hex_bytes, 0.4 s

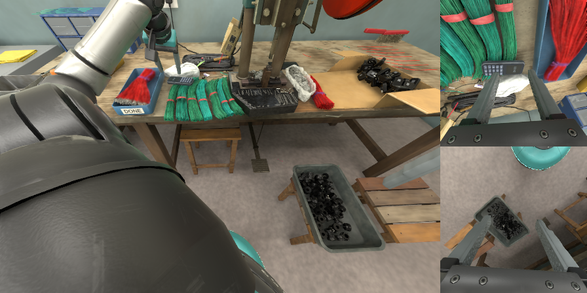R 303 214 65, 0 100 0, -74 0 68, 80. L -177 247 530, -13 88 45, -99 -12 -5, 51. Camera 344, 0 80 60, 100 0 0

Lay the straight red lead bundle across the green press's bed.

8008008008008008000009543976ED8D96A580E5DB
